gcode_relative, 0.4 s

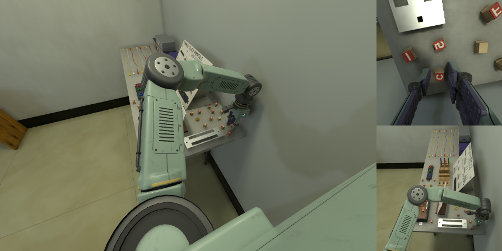R 575 -448 807, 7 -2 -100, 97 -22 7, 30. Base. Camera 228 -32 1345, 61 -27 -75, -41 -91 0

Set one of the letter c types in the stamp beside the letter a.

G91 G1 X0.0 Y0.0 Z0.0 A0.0 B0.0 C0.0 S0.1
